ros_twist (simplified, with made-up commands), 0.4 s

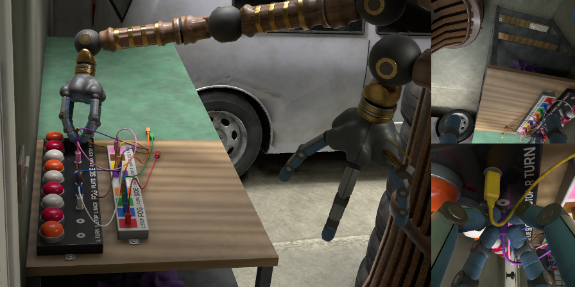R 843 -438 72, 10 57 -82, -60 69 41, 17, tips 0 -18 179, 17 0 179, 1 19 179, -19 -1 179. L 395 367 322, 5 -20 -98, 53 83 -15, 195, tips 0 110 179, 110 0 179, 0 -110 179, -110 0 179. Base. Camera 891 1336 885, -23 -88 -42, -97 21 10

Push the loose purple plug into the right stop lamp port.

right_twist: {linear: {x: 0.003, y: 0.015, z: -0.022}, angular: {x: 0.01, y: 0.01, z: 0.00}}
right_gripper: {position: 0.003}
right_thumb: {thumb_x: 0.000, thumb_y: 0.000, thumb_z: 0.000}
right_index: {index_x: 0.000, index_y: 0.000, index_z: 0.000}
right_middle: {middle_x: 0.000, middle_y: -0.002, middle_z: -0.001}
right_ring: {ring_x: 0.000, ring_y: 0.000, ring_z: 0.000}
left_twist: {linear: {x: 0.000, y: 0.000, z: 0.000}, angular: {x: 0.00, y: 0.00, z: 0.00}}
left_gripper: {position: 0.195}
left_thumb: {thumb_x: 0.000, thumb_y: 0.000, thumb_z: 0.000}
left_index: {index_x: 0.000, index_y: 0.000, index_z: 0.000}
left_middle: {middle_x: 0.000, middle_y: 0.000, middle_z: 0.000}
left_ring: {ring_x: 0.000, ring_y: 0.000, ring_z: 0.000}
cmd_vel: {linear: {x: 0.000, y: 0.000}, angular: {z: 0.000}}
